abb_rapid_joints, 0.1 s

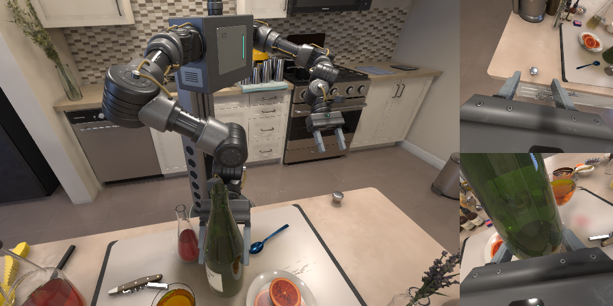R joints 78 63 -109 99 -70 -72 10, 517 -631 114, 46 -76 -46, -85 -52 0, 81. L joints 73 4 -87 84 -38 -35 -82, 614 -147 159, 52 -56 -64, -73 -68 0, 62. Torso joints 882. Camera 677 -819 535, -49 68 -55, 83 56 -3
T_ROB_R: MoveAbsJ [78.2,62.6,-109.4,98.7,-69.7,-72.0,9.5], vmax, fine, tool0;
T_ROB_R: g_MoveTo 80.5;
T_ROB_L: MoveAbsJ [73.4,4.0,-86.8,83.8,-37.6,-35.3,-82.1], vmax, fine, tool0;
T_ROB_L: g_MoveTo 62.2;
Set_torso [881.9];

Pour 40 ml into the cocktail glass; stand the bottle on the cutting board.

T_ROB_R: MoveAbsJ [78.1,62.7,-108.4,99.2,-72.1,-71.7,10.9], vmax, fine, tool0;
T_ROB_R: g_MoveTo 70.6;
T_ROB_L: MoveAbsJ [73.4,4.2,-86.8,84.1,-37.6,-35.4,-82.1], vmax, fine, tool0;
